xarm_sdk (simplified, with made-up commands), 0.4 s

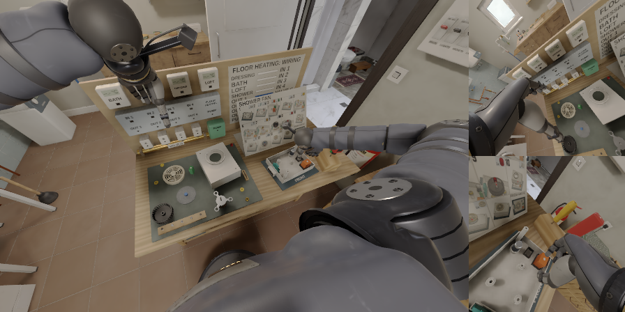R 378 -541 115, 0 -1 -100, 12 -99 1, 22, tips 15 21 124, 15 73 125, 6 43 74, -10 40 65, -21 39 59. L 514 -21 460, 0 0 -100, -100 0 0, 96, tips 15 12 123, 21 -106 124, 4 -106 125, -13 -107 122, -28 -104 102. Base. Head -27 53. Camera 117 -33 714, 54 -28 -79, -45 -89 0
right.set_servo_cartesian([378.3, -540.6, 115.2, 179.3, 0.3, 6.6])
right.set_gripper_position(193)
right.move_thumb(15.0, 21.3, 124.2)
right.move_index(14.7, 73.0, 125.2)
right.move_middle(6.3, 43.4, 73.9)
right.move_ring(-9.8, 39.8, 65.5)
right.move_little(-21.1, 39.0, 59.4)
left.set_servo_cartesian([514.2, -20.7, 460.1, 179.9, 0.0, -90.0])
left.set_gripper_position(850)
left.move_thumb(15.1, 12.0, 123.1)
left.move_index(21.1, -105.7, 124.2)
left.move_middle(4.0, -106.2, 125.3)
left.move_ring(-12.5, -106.9, 121.6)
left.move_little(-28.1, -104.4, 102.2)
base.move(0.0, 0.0, 0.0)
head.move(-27.0, 52.6)

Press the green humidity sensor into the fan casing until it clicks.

right.set_servo_cartesian([400.3, -489.4, 114.6, 179.8, 0.4, 24.3])
right.set_gripper_position(113)
right.move_thumb(15.6, 29.6, 123.0)
right.move_index(15.9, 64.2, 124.0)
right.move_middle(6.2, 43.8, 73.7)
right.move_ring(-9.9, 40.0, 65.9)
right.move_little(-20.8, 39.0, 59.5)
left.set_servo_cartesian([513.6, -21.5, 460.4, 180.0, 0.0, -90.0])
